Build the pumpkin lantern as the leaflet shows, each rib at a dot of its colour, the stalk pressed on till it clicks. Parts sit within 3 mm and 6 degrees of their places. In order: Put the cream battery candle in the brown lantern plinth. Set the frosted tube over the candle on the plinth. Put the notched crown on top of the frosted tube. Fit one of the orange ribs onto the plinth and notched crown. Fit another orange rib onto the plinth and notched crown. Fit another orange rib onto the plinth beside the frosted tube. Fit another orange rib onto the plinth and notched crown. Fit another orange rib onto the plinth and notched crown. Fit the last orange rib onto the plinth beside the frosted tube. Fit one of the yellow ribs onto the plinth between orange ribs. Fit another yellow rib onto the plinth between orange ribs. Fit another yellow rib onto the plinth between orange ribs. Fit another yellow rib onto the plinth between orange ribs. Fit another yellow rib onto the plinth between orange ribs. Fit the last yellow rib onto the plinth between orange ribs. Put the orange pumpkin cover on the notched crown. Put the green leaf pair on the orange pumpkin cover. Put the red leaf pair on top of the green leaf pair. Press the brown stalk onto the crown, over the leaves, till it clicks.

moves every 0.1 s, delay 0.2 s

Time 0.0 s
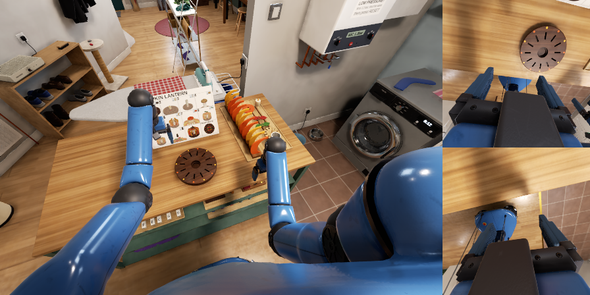C553 R551697358500600500595500532094e550651279 L434655371500600500595500532094e441621295

hold
R505500504501502500500
R512500510502504499500
R519499517504506498500
R525499523506509497486
R531500527507511497500
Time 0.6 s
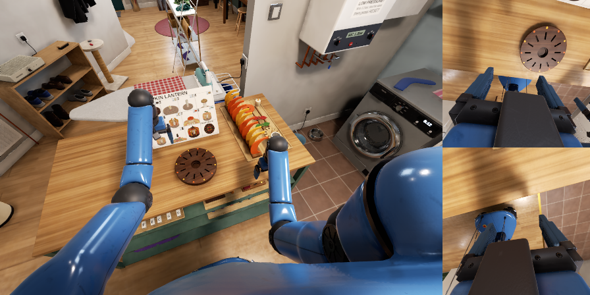C552 R556696362501600504596498526094e551651281 L434655371500600500595500532094e441621295

R535499531508512497468
R538499534508513497500
R541498536509514498500
R543498537511514498500
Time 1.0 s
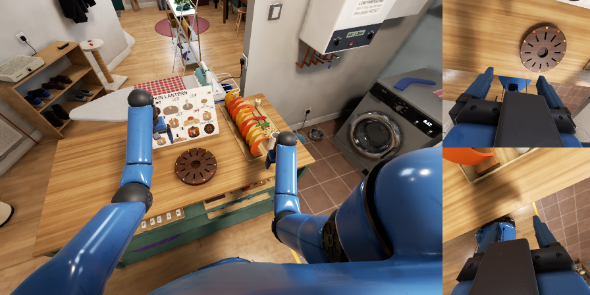C553 R571697376507599514599492508062e554648290 L434655371500600500595500532094e441621295

R543499538511514498500
R543498538511515498500
R543497538511515499500
R541498536511513500500
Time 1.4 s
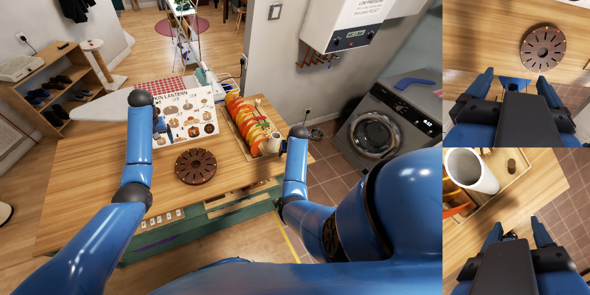C553 R590696393513595527598491484062e561643300 L434655371500600500595500532094e441621295

R538498534511512500500
R535498532510511500500
R532498528509510500500
R526498523508508500500
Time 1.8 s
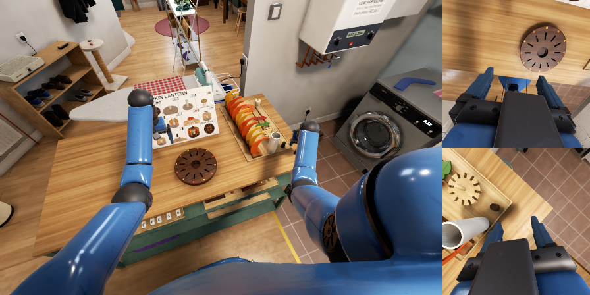C553 R607696409519591538593495465062e568635312 L434655371500600500595500532094e441621295

R520498518507506500500
R512498511505504500500
R504499504
hold
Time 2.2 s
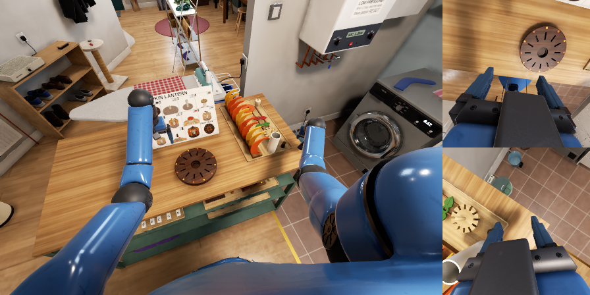C553 R616695417522587544589500455062e573628318 L434655371500600500595500532094e441621295

R499499500500500500500
hold
B501498502
B502492507
